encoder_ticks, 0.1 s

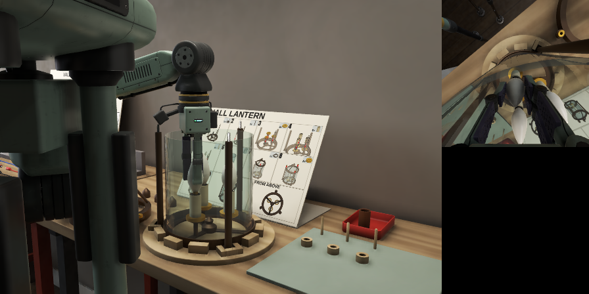R joints -30 104 56 130 56 104 139, 455 -188 157, 0 -1 -100, 93 38 0, 33. Torso joints 608. Base. Camera -378 -348 367, 98 12 -18, 12 -99 0
1702,3236,2690,3531,2691,3231,3631,33,608,0,0,2048

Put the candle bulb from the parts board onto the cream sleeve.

1705,3239,2693,3530,2691,3233,3630,48,608,0,0,2048
